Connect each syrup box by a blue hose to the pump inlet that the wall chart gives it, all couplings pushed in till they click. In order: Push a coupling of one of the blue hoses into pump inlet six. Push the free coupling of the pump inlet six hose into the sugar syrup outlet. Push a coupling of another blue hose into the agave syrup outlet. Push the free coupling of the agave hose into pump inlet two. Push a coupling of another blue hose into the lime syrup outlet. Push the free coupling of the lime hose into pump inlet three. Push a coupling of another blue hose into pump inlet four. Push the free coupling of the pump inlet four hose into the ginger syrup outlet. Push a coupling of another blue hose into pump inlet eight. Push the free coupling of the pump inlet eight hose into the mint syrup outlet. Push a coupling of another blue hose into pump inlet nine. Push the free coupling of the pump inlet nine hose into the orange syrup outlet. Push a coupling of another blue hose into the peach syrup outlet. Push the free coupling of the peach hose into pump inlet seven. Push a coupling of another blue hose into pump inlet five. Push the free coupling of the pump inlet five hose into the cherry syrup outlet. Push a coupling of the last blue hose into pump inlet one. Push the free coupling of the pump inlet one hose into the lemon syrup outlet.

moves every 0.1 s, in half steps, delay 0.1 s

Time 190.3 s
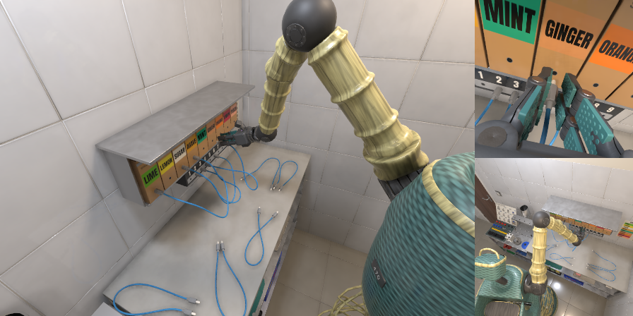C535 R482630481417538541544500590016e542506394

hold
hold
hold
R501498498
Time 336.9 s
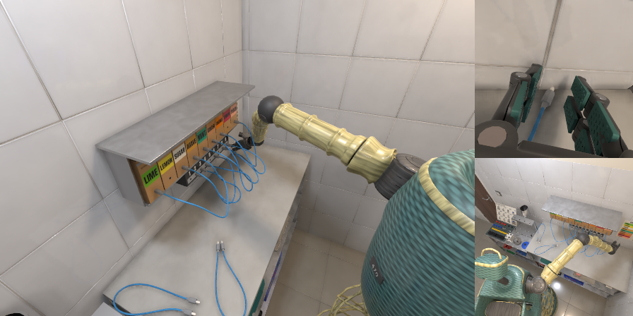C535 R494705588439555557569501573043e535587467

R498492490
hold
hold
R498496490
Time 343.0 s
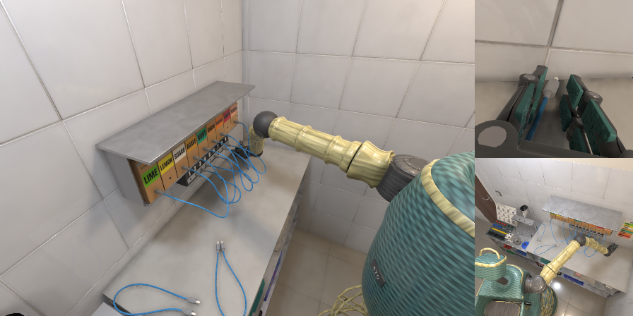C535 R494717586441546567575500566030e530603464

hold
hold
R500498500500500500496
R497498503
R493498506
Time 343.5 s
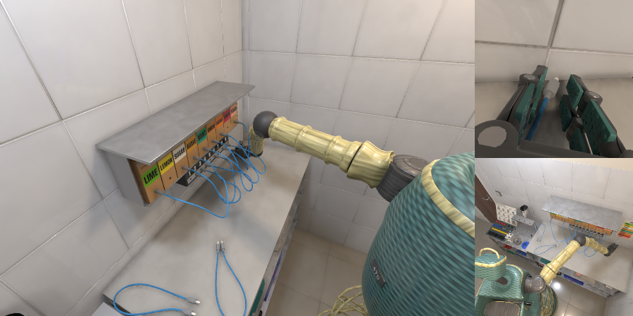C535 R493716587441546567575500566026e531604464

R493500506
R493500506
R495500506
hold
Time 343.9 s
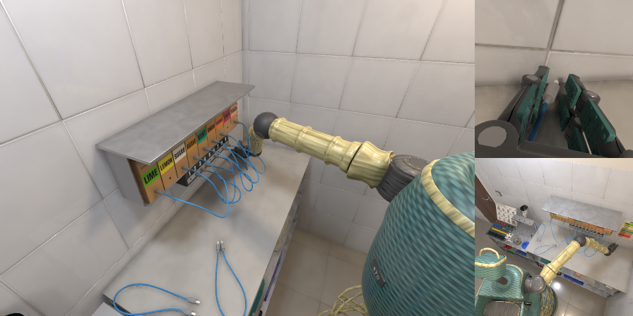C535 R492717588441546567575500566026e531605464

hold
hold
hold
R500498496500500500474
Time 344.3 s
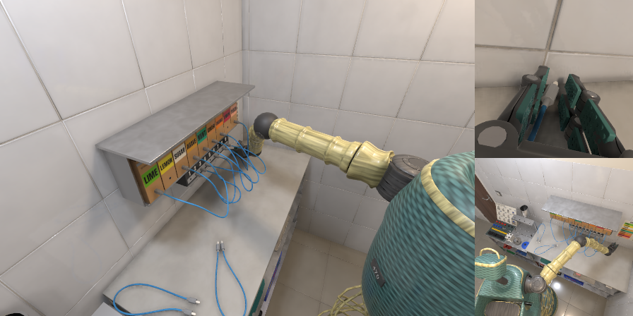C535 R492717589441546567575500566026e531605465

hold
hold
R501496498
hold
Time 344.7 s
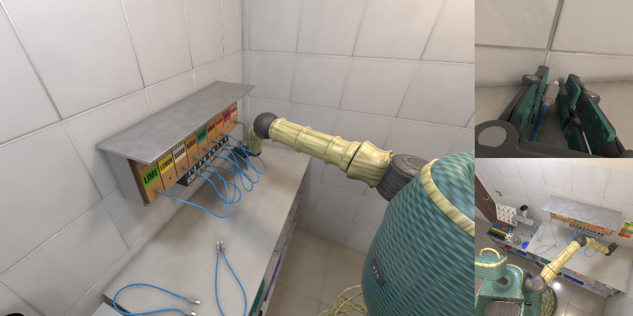C535 R492717588441546567575500566024e531605464

hold
hold
hold
hold
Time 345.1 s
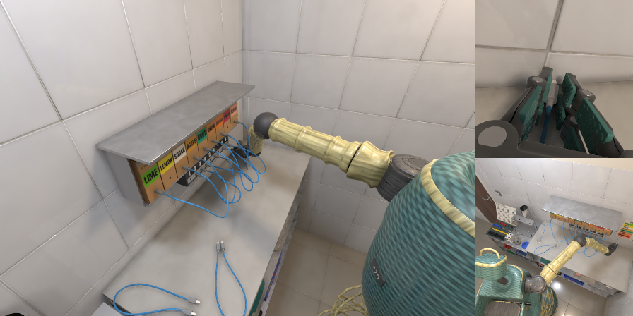C535 R492717588441546567575500566016e531605464

hold
hold
hold
R500500500
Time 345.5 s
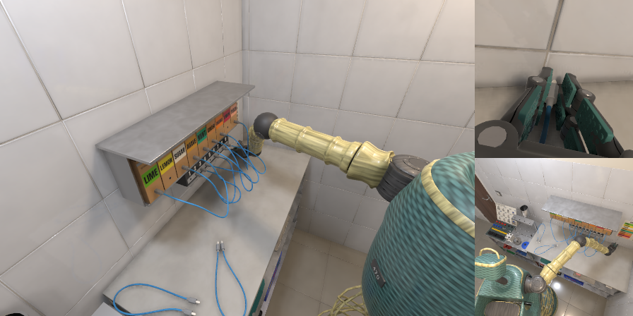C535 R492717588441546567575500566016e531605465

hold
R500500500
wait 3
R502498496
R514490489
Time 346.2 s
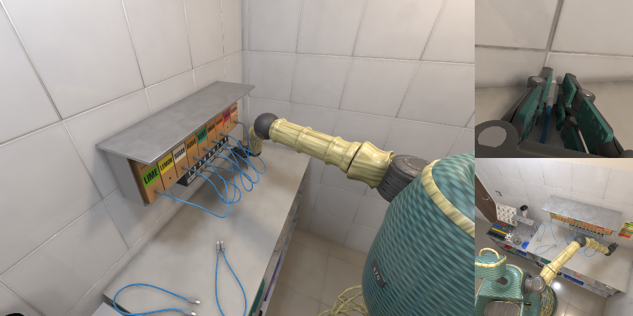C535 R492717589441546567575500566016e531606465

R530474478501498498500
R556448460499496497500e499422493
R580430440496494494500e504392491
R592418428490492489500
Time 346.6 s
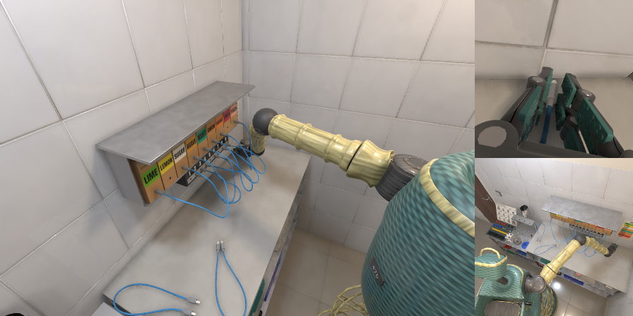C535 R501711583441547565574499567016e530590462

R592414424485492484500
R594416420481494480500e525376483
R594418415481494478500e533382485
R595424414483492484500e537398486
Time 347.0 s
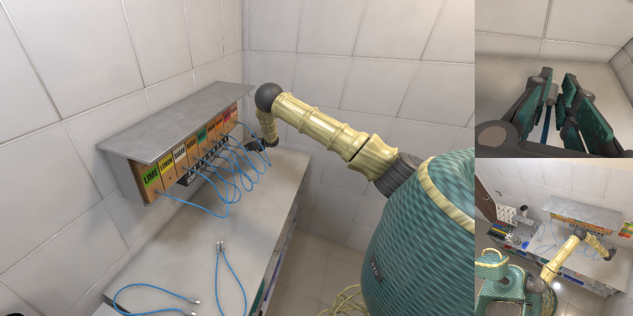C535 R521694568444561556570499571016e533562456

R594428411487490490500e536416488
R592434406496488500500e536434493
R586438399502486510500e536446499
R572442392510482518500e535454501
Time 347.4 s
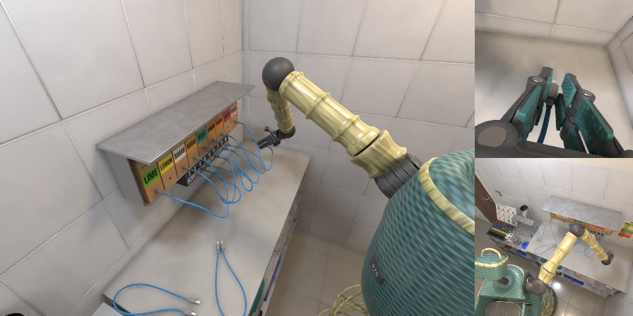C535 R541678547443566549565500576016e539544451

R549444388513480524500e533458500
R507450389514482526500e521460488
R462452392517482525500e509464476
R412460413517482521500e492474465
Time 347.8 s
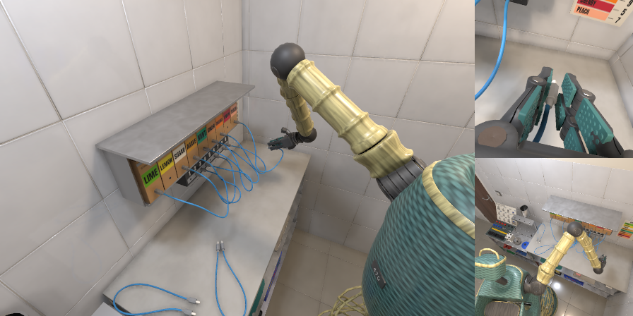C535 R548666523427551547555501584016e543535447

R378470440514484517500e478486461
R360484464508488512500e469496462
R356496482504492506500e464504459
R357506491501494503500e459508455
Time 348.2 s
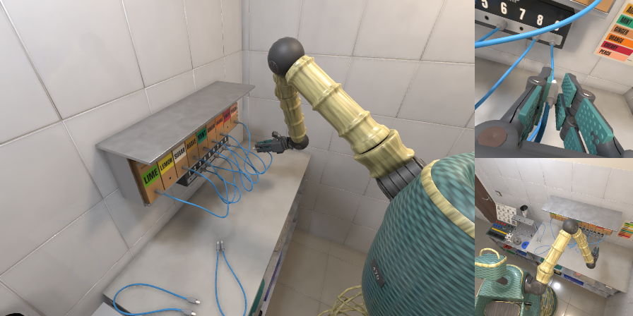C535 R522661511418538543546499589016e537533438

R360512488e458512452
R377512481e460512453
R399508476e466514460
R430504479e476510471
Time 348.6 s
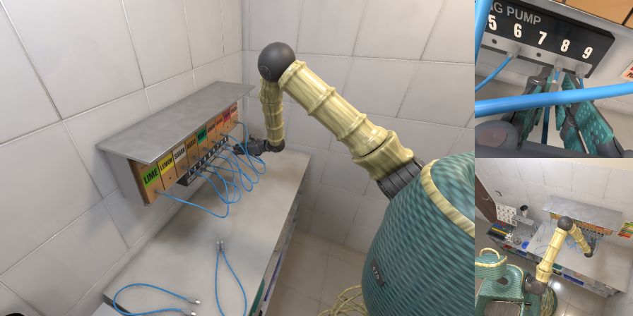C535 R494664509417538541545500590016e529536428

R459504488e484506482
R480504495e492506494
Re498502499
hold
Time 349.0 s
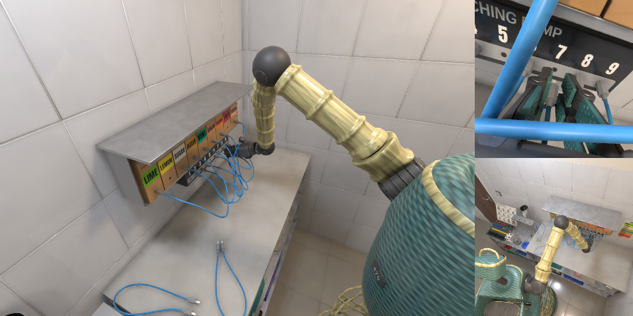C535 R486665507417538541545500589016e527536426

hold
hold
hold
hold
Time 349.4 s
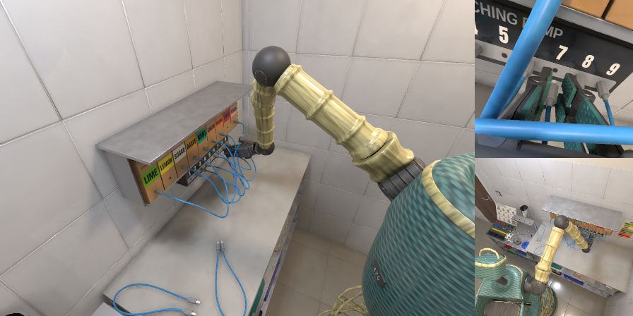C535 R486664507417538541545500589016e527536426

hold
hold
hold
hold
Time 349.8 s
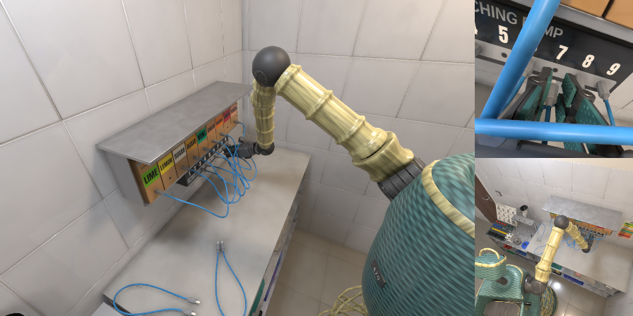C535 R486664507417538541545500589016e527536426

hold
R490492502503496503500
R481486507504492506500
R481488509
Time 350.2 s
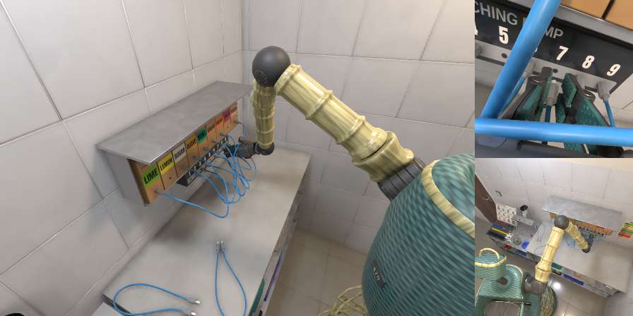C535 R485664507416536540543499590016e527537427

R482494510501496503500
R482496510
R484498510
R488498508
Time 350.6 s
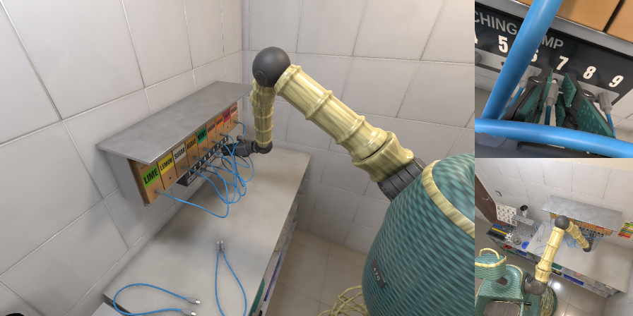C535 R482663508415535538541500591016e527537427

hold
hold
hold
R485498509500500500500e503500503
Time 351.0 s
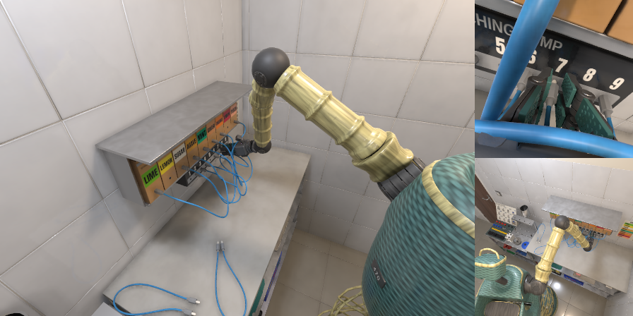C535 R481663509415535538541500591016e527538427

R474498514e500502504
R466496517e497506503
R458496520e495510502
R454498523e494514504
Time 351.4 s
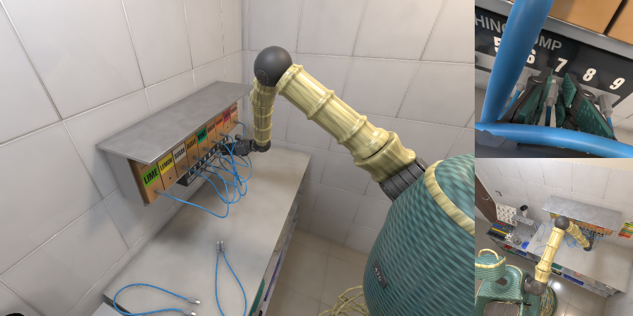C535 R481663509416539538541500591016e527537427

R451498521e490516502
Re489516504
hold
R462500516
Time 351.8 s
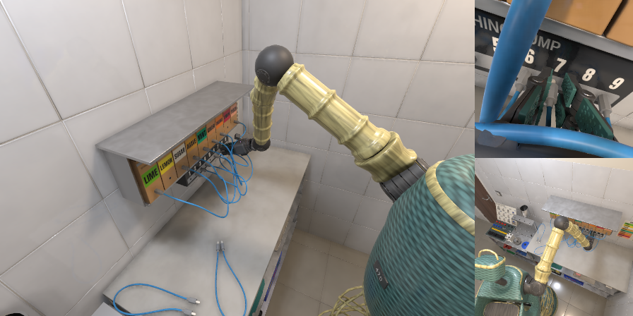C535 R481662509417540538542500591016e527536427

R473500510
R480500506
R484500506
R485498504
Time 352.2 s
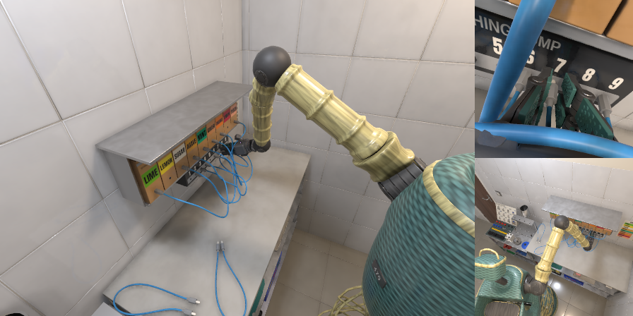C535 R481663509416537539542500591016e526537426

hold
hold
hold
hold
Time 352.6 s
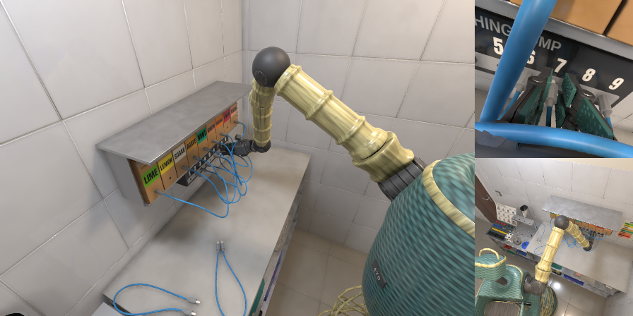C535 R481663509416537539542500591016e526537426

hold
hold
R494498499e504500506
R503498493e505498504
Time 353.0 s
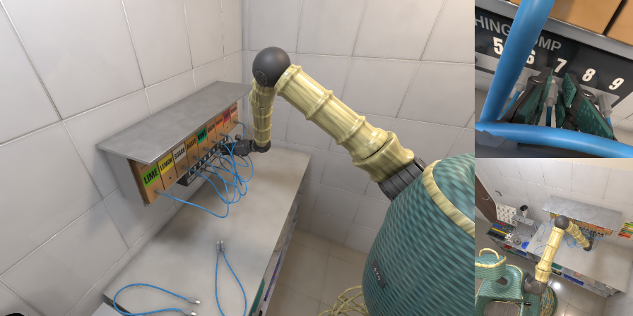C535 R481662509415537538541500591016e527537427

R507502494502504501500e499500497
R501504498502508501500
R494502499
R490500502
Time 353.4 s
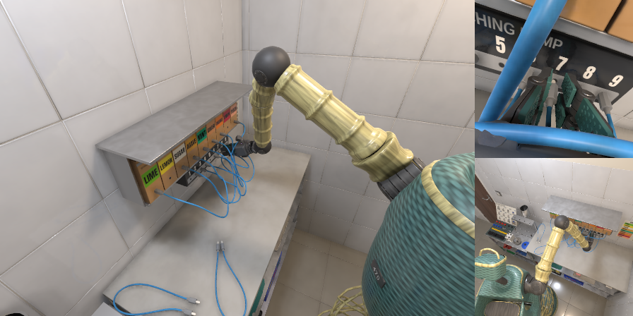C535 R482663508416536541544499590016e526537426

R486500507500502500500
R483500508
hold
R491496500
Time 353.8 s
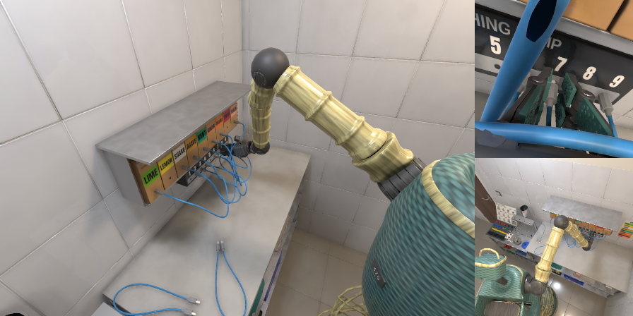C535 R480664509417537543546499589016e526538425

R493496501501498503500
hold
hold
hold
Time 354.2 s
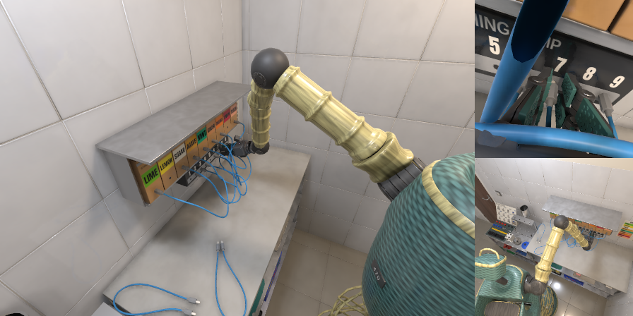C535 R480663509417537542545500589016e526538425

R481496507
R471496511
R466496513501500503500
R465496515e498508508
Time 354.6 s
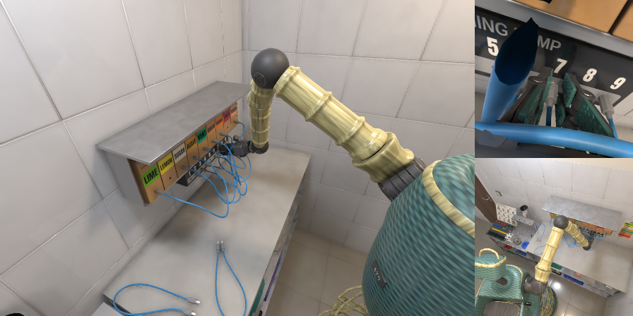C535 R479663510418538542546500589016e525538425

R462496516
R461498517
R459498517
R460498515504498506500
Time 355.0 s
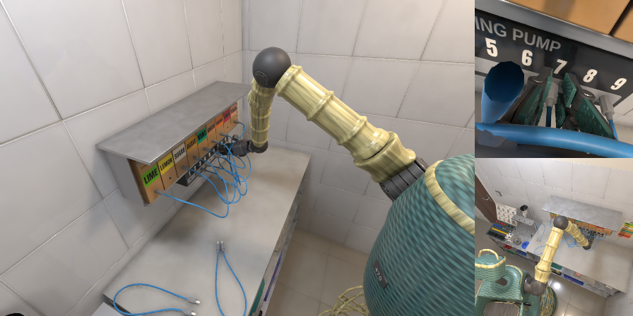C535 R478663510418538542546500589017e525538425

R480498506
R493496501
R497496497
R501496494
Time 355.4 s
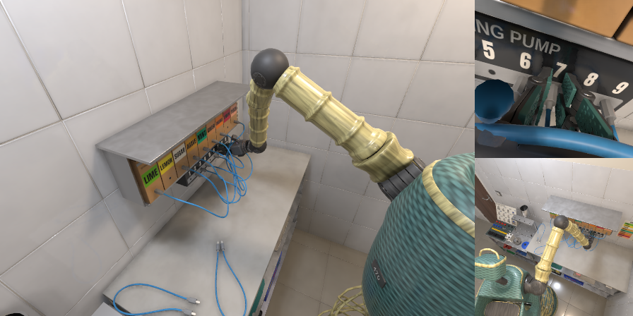C535 R477664511418537542546500589016e525538425

R501496494
hold
hold
R502496496500500500500
hold
